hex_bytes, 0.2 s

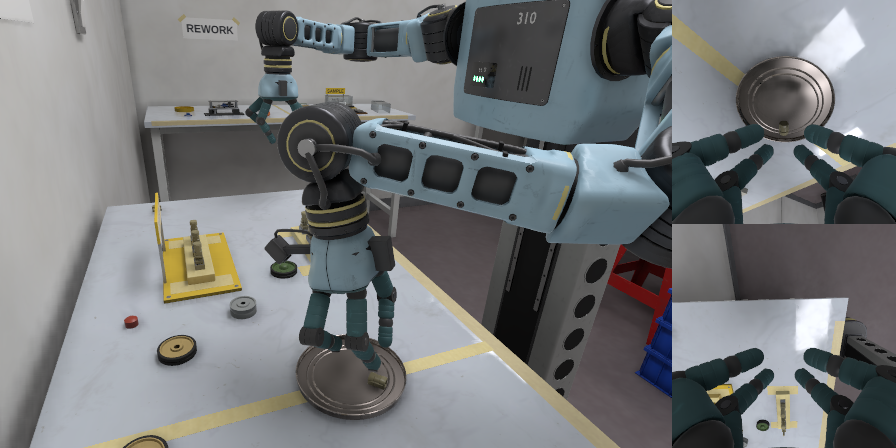R -123 188 934, 0 100 0, 94 0 35, 34, tips 19 -25 110, 19 25 110, -19 20 131, -19 -19 131. L 39 293 354, 22 97 -10, 42 0 91, 34, tips 19 25 110, 19 -25 109, -19 -19 131, -19 19 131. Base. Camera 343, 1 40 92, 100 -4 0

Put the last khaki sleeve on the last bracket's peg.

800800800800800800B3280080080080080080080080080080080080082F8058C1800800800B25800800800800800800800800800800800800800800800
